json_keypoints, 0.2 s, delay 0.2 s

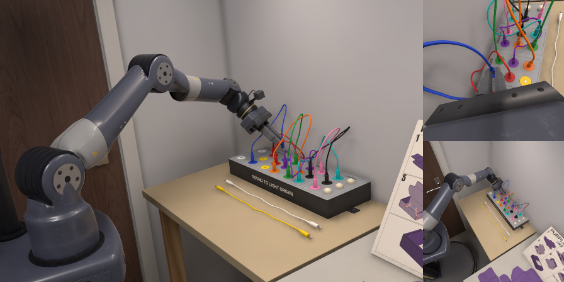R 727 194 116, 45 -56 -70, -78 -62 -1, 9. Base. Camera 61 -956 554, 34 89 -30, 91 -39 -11
{"arm": {"points": [673.0, 260.8, 200.1, 738.4, 202.9, 116.5, 715.6, 184.7, 116.3]}, "base": [0.0, 0.0, 0.000]}

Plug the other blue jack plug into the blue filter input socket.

{"arm": {"points": [679.4, 254.7, 184.1, 741.8, 194.1, 100.7, 726.0, 181.6, 100.5]}}
